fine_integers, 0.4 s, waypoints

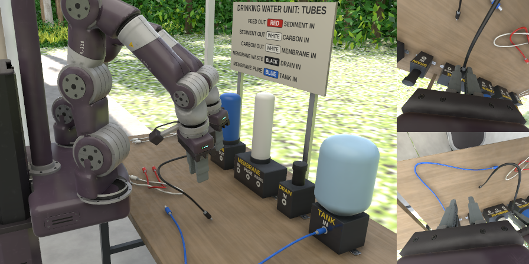R 269 -280 251, 22 20 -95, -4 98 20, 28. L 441 -63 222, 25 10 -96, -35 94 1, 14. Base. Camera -117 -1023 636, 43 84 -32, 89 -45 2
26884,-27961,25139,-212,29044,2988,2776,44101,-6318,22188,-5019,28241,846,1366,0,0,0

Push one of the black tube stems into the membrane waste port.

26913,-27998,25123,-215,29047,3016,2776,48373,-14306,10596,-317,28600,21,0,1,1,0
